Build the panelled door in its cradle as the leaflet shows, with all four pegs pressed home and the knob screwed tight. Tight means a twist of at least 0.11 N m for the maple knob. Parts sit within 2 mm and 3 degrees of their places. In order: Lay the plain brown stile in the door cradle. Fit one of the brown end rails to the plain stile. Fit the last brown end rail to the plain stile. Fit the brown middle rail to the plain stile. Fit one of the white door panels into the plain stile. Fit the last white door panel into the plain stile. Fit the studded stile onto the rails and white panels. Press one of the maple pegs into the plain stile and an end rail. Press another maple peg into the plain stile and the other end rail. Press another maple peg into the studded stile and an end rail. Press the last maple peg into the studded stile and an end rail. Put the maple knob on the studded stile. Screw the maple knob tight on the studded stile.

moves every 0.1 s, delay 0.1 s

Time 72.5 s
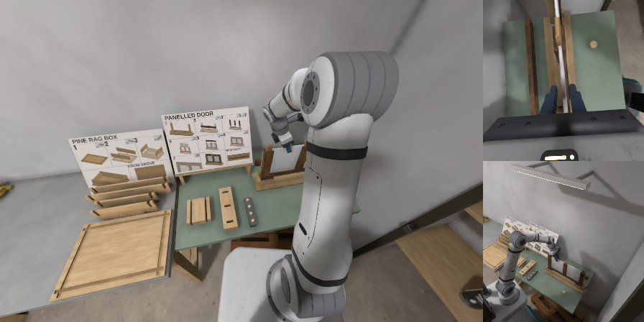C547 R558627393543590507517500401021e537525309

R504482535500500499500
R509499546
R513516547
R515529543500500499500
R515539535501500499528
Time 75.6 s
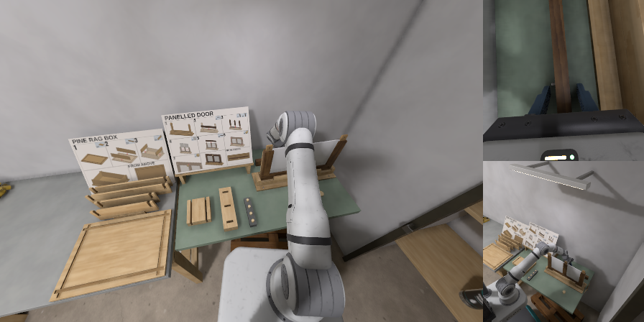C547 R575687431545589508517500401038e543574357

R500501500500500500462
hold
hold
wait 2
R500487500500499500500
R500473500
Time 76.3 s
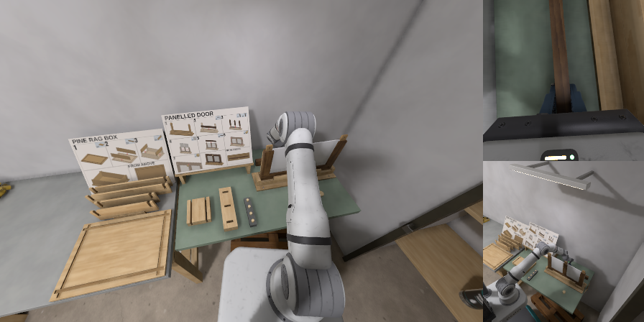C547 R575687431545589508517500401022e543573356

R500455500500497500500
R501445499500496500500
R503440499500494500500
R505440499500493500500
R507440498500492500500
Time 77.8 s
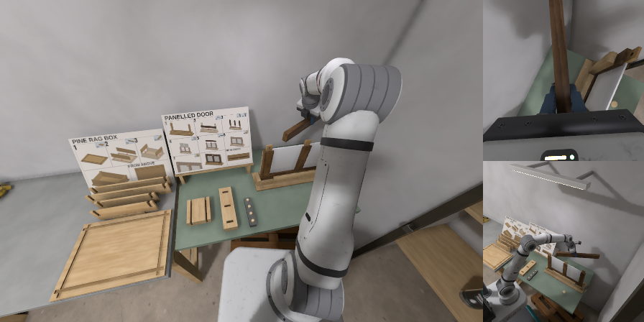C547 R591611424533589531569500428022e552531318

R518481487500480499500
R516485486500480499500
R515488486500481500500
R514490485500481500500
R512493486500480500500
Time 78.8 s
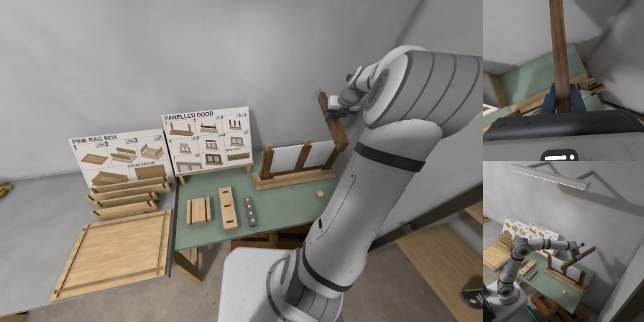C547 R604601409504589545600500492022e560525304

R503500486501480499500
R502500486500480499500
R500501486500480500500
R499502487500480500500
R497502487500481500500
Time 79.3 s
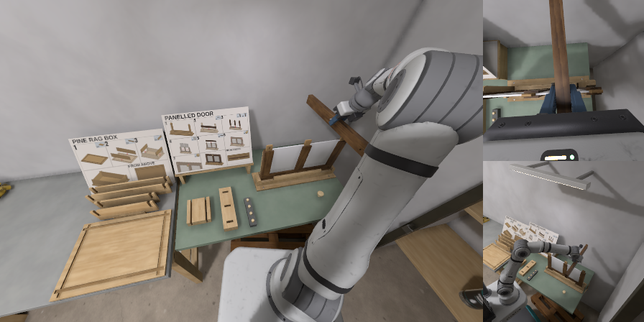C547 R605602402488589544596500528022e563525302

R495502488500481500500
R494502488500480500500
R494502489500480500500
R493502490500480500500
R491502491500480500500
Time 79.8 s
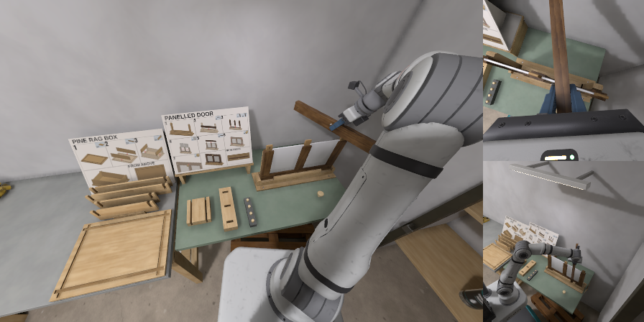C547 R602603396474589536580500560022e565526303

R490502491500480500500
R489502492500480500500
R488503494500480500500
R487503496500480500500
R487503497500480501500
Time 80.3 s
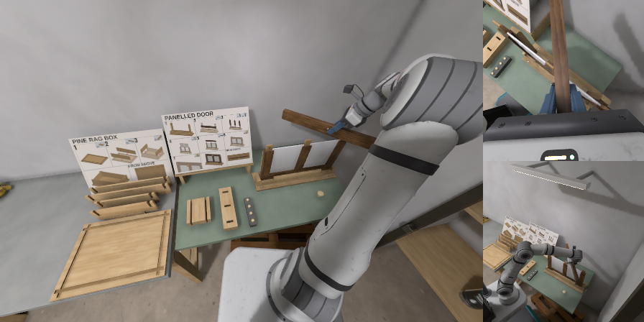C547 R596605393463590524554500584022e567528306

R486502499500480501500
R486503501500480500500
R485504504500480500500
R485504507500480500500
R485505510500480501500
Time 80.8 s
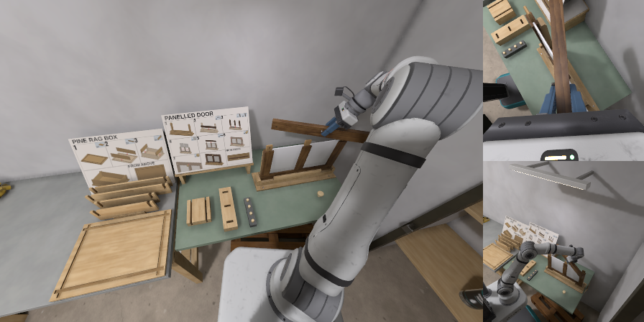C547 R589607393456589509520500598022e568531313

R485505514500481501500
R487506516500482500500
R489506517500484500500
R492505515500488500500
R496503511500493500500
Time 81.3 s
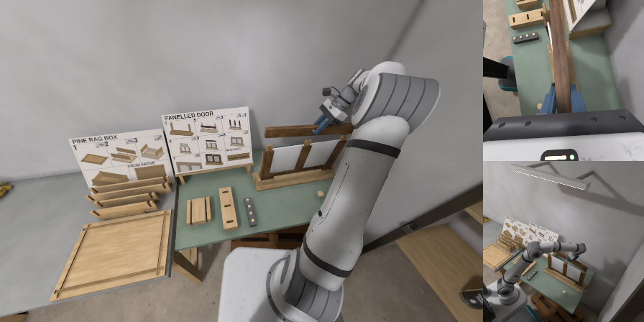C547 R583610401455589494488501599022e568539324

R498501506500496500500
R499500503501498501500
hold
R500500500500500500500
hold
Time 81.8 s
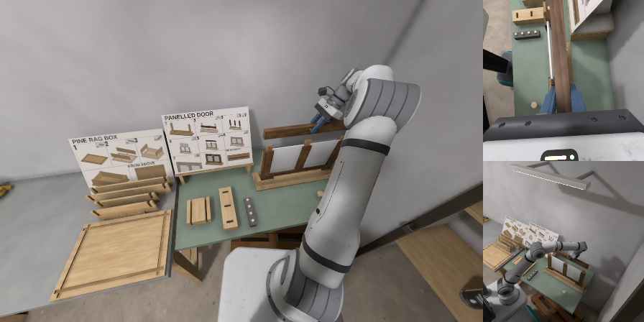C547 R582611404455589492483500598022e568541326

hold
R501500490500499500500
R503502480
R503505479
R502507485
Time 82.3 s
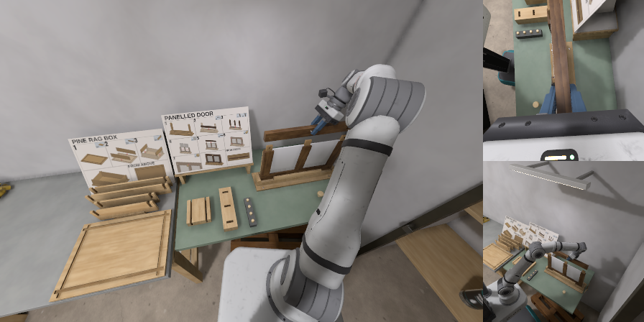C547 R582612399456589492482500598022e567538323

R501510494
R501509498
R501507500
R500504500
R500502500
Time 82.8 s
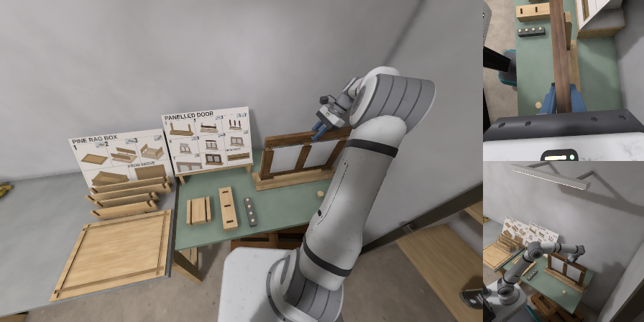C547 R583617397456589491482500598022e568538323

hold
hold
R500503499
R500507499
R500510500
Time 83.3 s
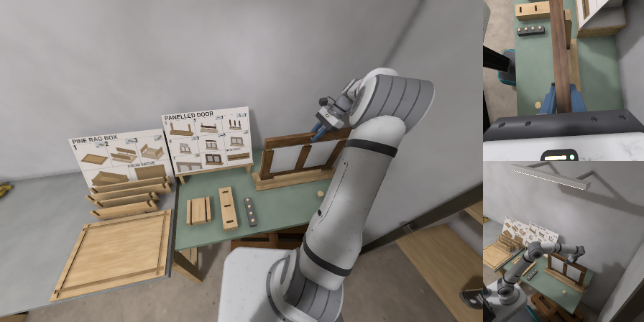C547 R583619396456589491482500598022e568538323

R500510500
R500509500
R500507499
R500505500
R500503500
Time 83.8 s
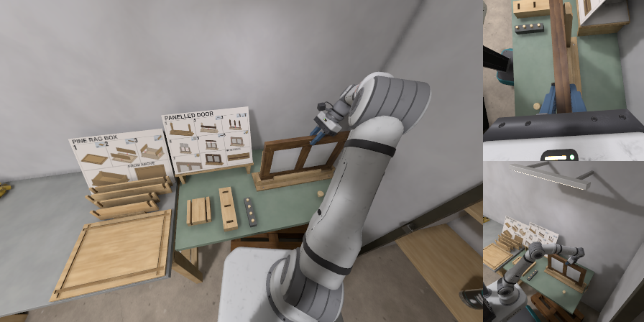C547 R583623397456589492482500598022e568539324

R500502500
hold
hold
R500503500500500500518
hold
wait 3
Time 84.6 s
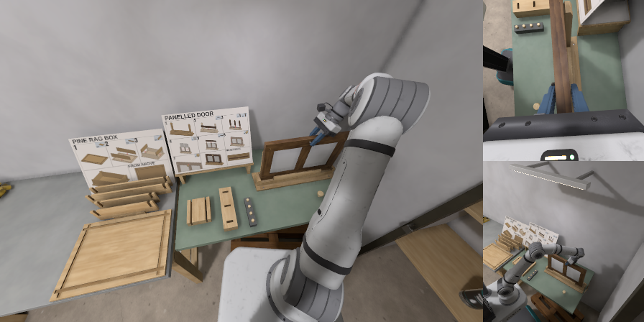C547 R583624397456589491482500598036e569540324

hold
R501493500
R504482500
R506470499500501499500
R505463498501504496500
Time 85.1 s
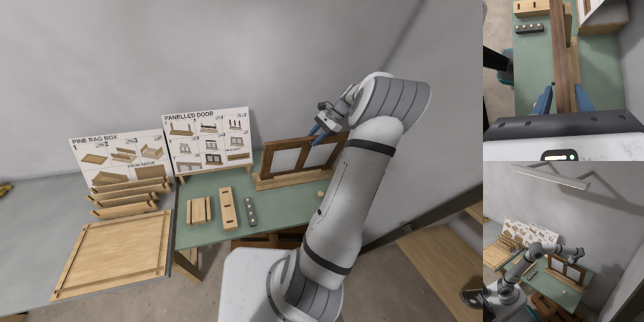C547 R584619397456589492482500598040e568538323

R499467492501508493500
R490477483501512490500
R481490475501515489500
R476500470500515488500
R472507468499515488488
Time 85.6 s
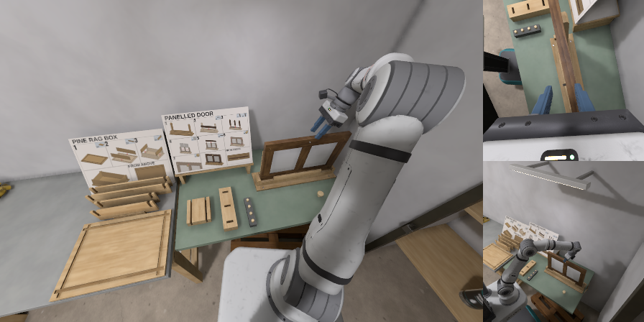C547 R580608389469595500501500600040e558526307

R471513468499515488500
R469517467498515488500
R469519467498515488500
R468522467497515488500
R468524468496515488500
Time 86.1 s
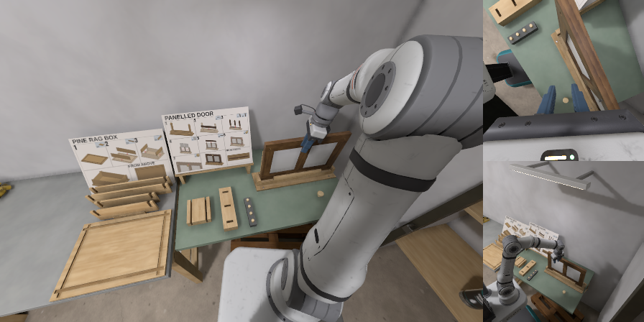C547 R564616373491600503527500596028e546518289

R467526469495515489500
R467528470495515489500
R468530471494516490500
R468532473494516490500
R468534476493516490500
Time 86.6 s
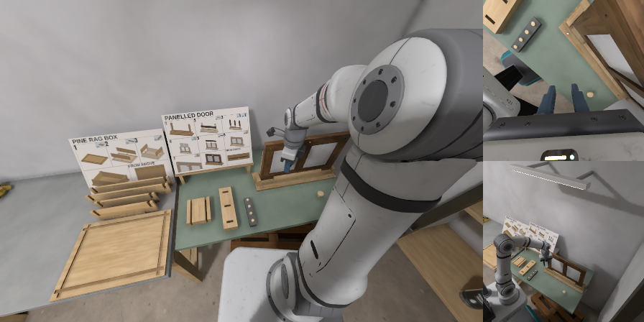C547 R547630358510599494552500585028e539518288

R467536479493515490500
R467538482492515491500
R468541485491516492500
R469544490491516492500
R470546494492515493500
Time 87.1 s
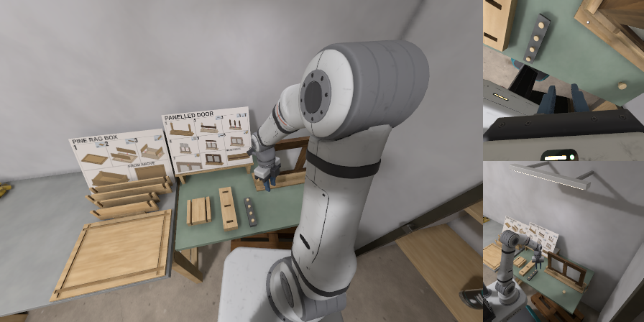C547 R530650349523594476573500568028e528525308

R473544499492513494500
R477540503493511495500
R483532505495508497500
R488522504497506498500
R494512502
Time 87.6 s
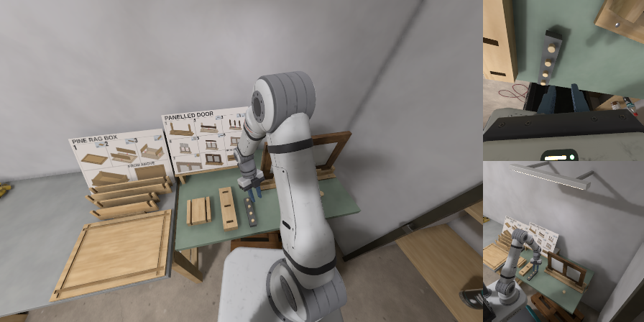C547 R519670350526588460585499553028e518540328

R496507501499502500500
R498504501
hold
hold
hold
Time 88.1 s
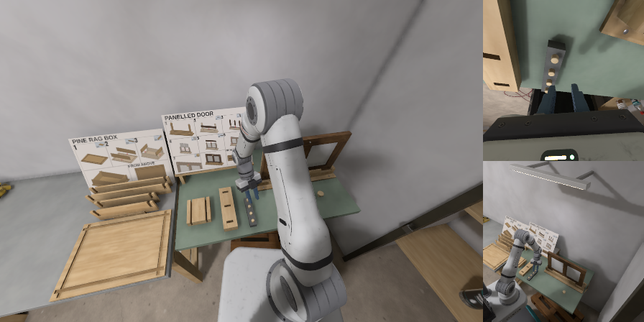C547 R517673351525587458586500551028e517542330

hold
B499500500
B492500500
B479500500
B467500500
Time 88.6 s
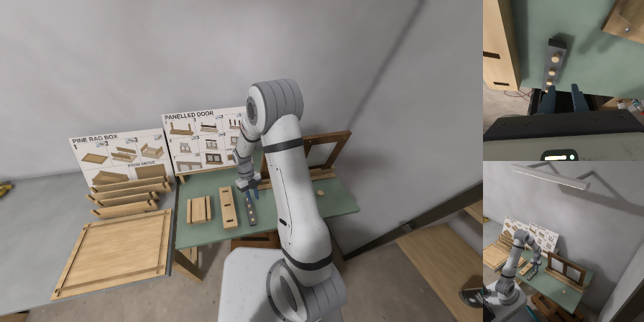C547 R517673350525587458586500551028e517542329

B460500500
B459500500
B465500500
B477500500
hold
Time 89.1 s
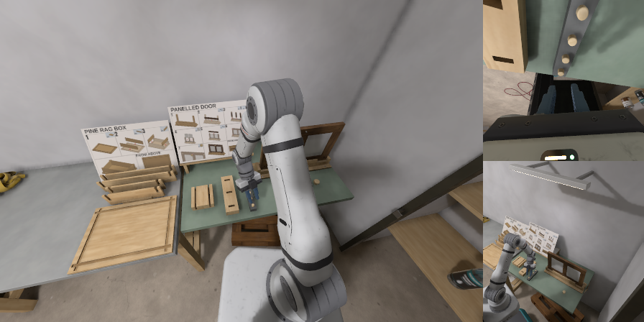C547 R517673351525588459586499551028e517542331

hold
hold
hold
hold
hold
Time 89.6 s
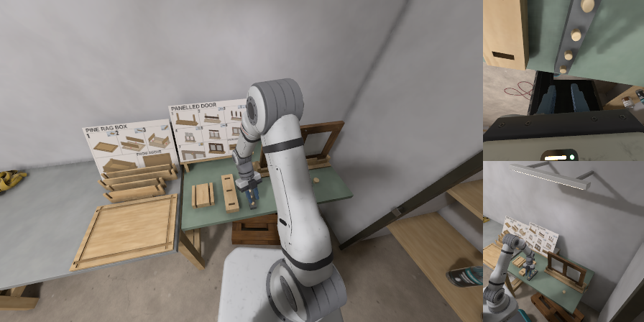C547 R517673351525587458586500551028e517542330

hold
hold
R500509501
R500518502
R500523502
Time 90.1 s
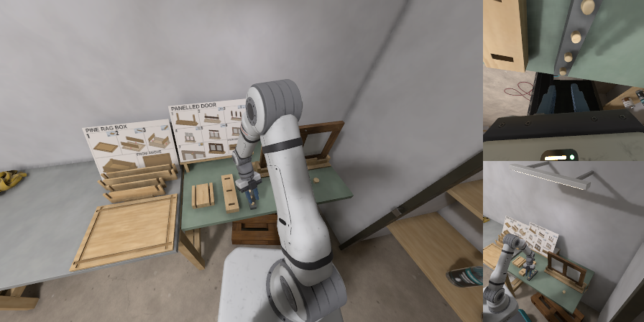C547 R517676351525587458586500551028e516544332

R501521501
R501515500
R500508500500500500472
hold
R500501500
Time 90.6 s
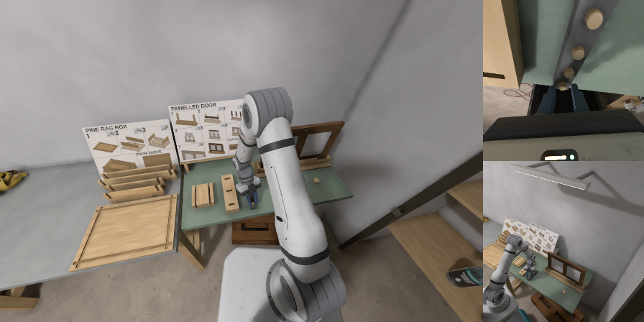C547 R517683351525587458586500551024e515549336

hold
hold
hold
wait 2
R500488500
R502476501502500500500
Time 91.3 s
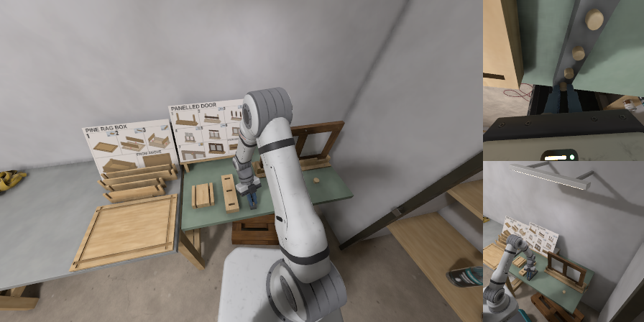C547 R517683351525587458586500551012e515548336

R513466505507501501500
R526464509512503501500
R540470515516504500500
R549478519518504500500
R554486521519503500500
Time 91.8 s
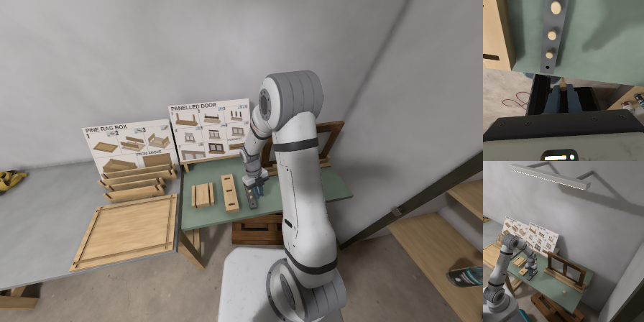C547 R529668356523594474588491546012e528533322

R557490522519502499500
R557493522518502499500
R556495523518502500500
R557497523519502501500
R557498523519501501500
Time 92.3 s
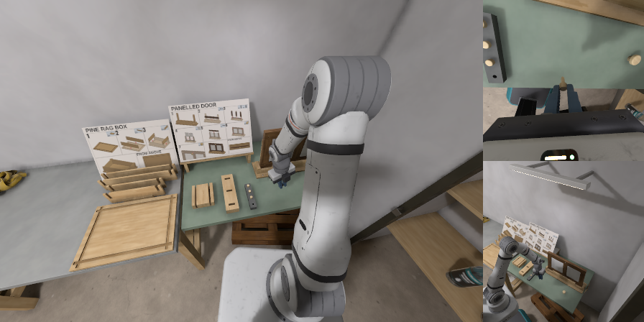C547 R558663366522597504590478537012e543528314

R556500523518501502500
R556501524518500503500
R556502525519500504500
R556503525519500505500
R555504526519499506500
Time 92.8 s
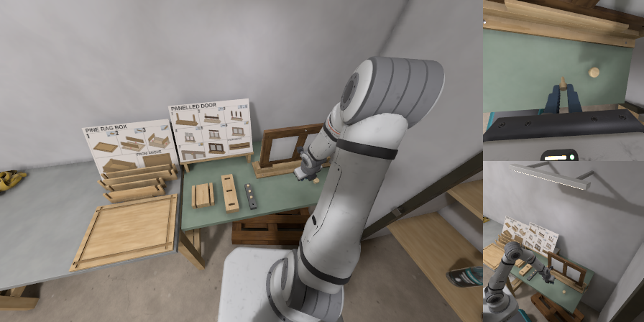C547 R587664377517592534592472528012e560530315

R554506527519499508500
R551507527519499509500
R548509527519499510500
R543511529518499511500
R540512530517499512500
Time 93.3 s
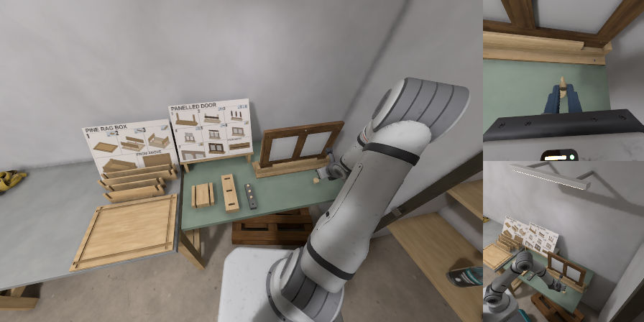C547 R613668390504578562595477522012e583543319

R535513533517499513500
R530513534516500513500
R524512536515500513500
R518510535513500511500
R511507528510501509500
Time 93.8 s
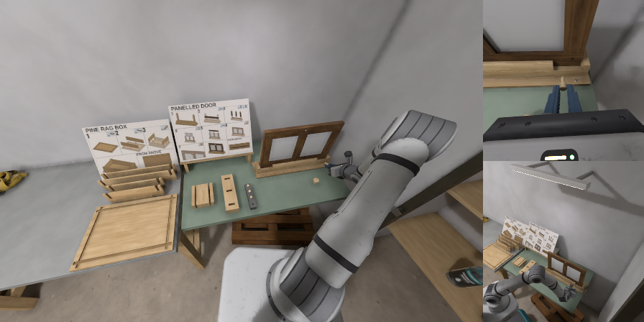C547 R628673407489558581598493519012e600563326

R506504520506501506500
R502502513504501503500
R501502508502500502500
hold
hold
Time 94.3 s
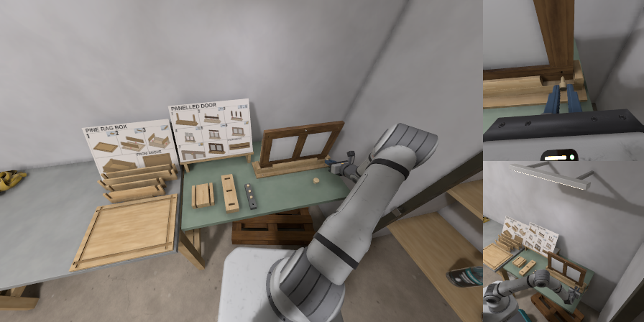C547 R631675415485549586598499518012e602569329

hold
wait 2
R499500505
R498500510
R497500512
R498500510
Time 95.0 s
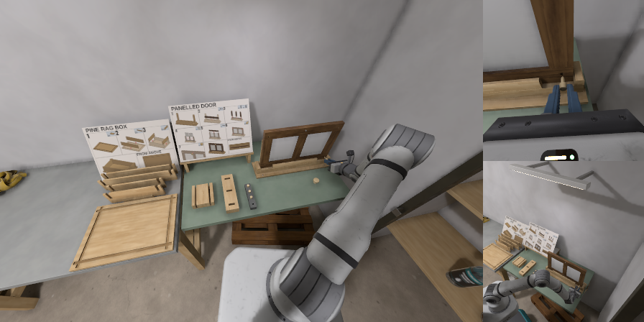C547 R631675417485549586598499518012e601570330

R498500509
R498500509
R498500511
R498500511
R498500510
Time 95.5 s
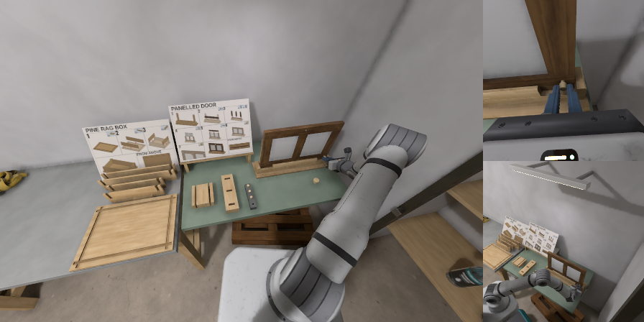C547 R630675422485550586598499518012e600572333

R498500510
hold
hold
R499500503
R500500501501500500514
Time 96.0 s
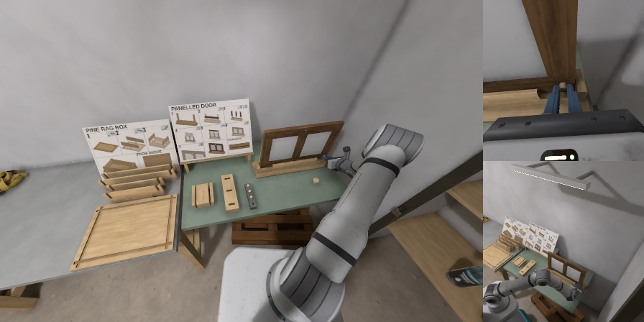C547 R630675423485550585598499518012e600572333

R500500500501500500509
hold
hold
R500500498
R501499488498500499500
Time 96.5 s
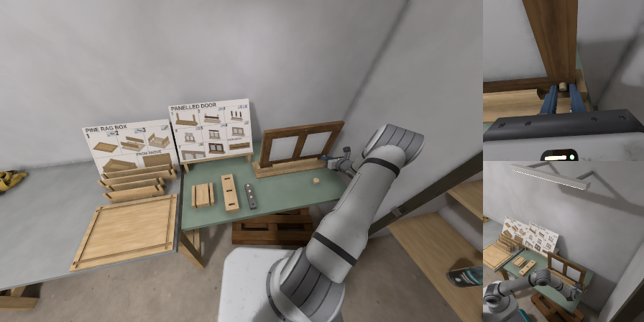C547 R630675423485549586598499518021e600572333

R501499477496501497500
R491498469491502494500
R478499467487503491500
R465498469483503490500
R459499471482503490507
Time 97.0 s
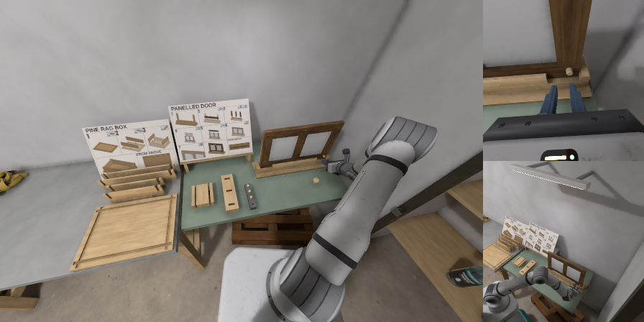C547 R624675410493562578599492515021e593558328

R455498473482504491500
R453499473481504492500
R451499474481504493500
R450500474481504494500
R448501474480504495500
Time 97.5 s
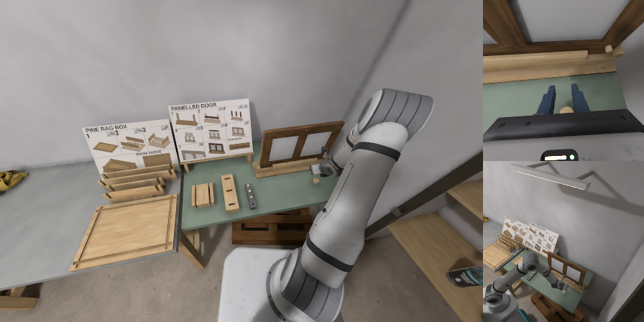C547 R601674397507583555598483512028e572543327

R447501475480504495500
R446502475480504496500
R445502475480503498500
R444503474480503499500
R443502475480502500500
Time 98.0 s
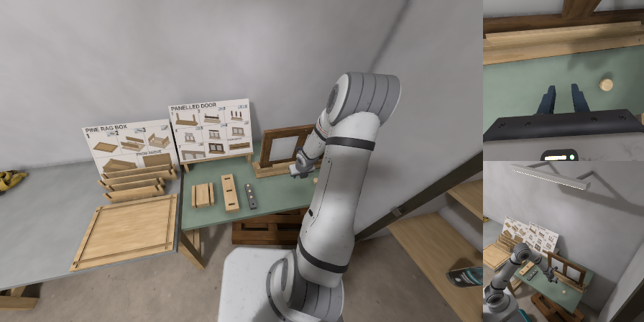C547 R574674385515596523598482512028e552537327

R444501475479502500500
R444500476479502501500
R444500475479501502500
R444500476480500502500
R445499476480500503500
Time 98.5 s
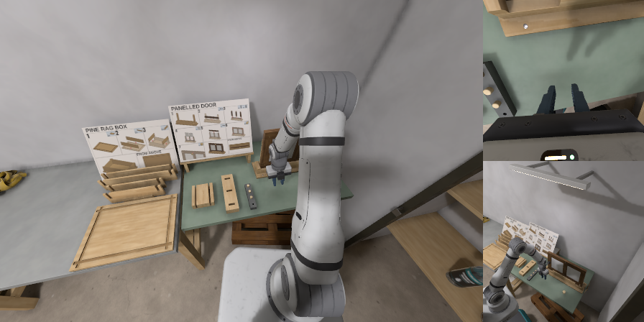C547 R545675372515598488598487514028e536539330

R446498476480500503500
R449497478482500504500
R455497481484499503500
R468497486488499503500
R479498492493500502500
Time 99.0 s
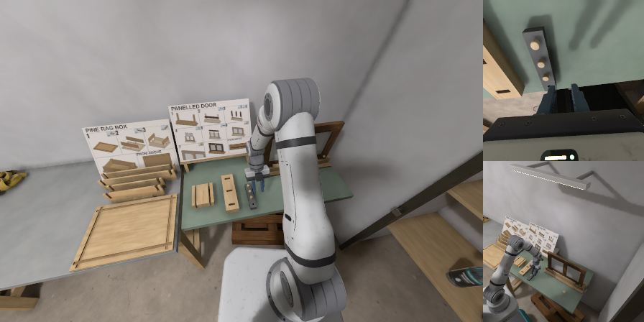C547 R520673362510590459598497518028e523544334

R489499496496500501500
R493500497
R497500499499500501500
R499500500
hold
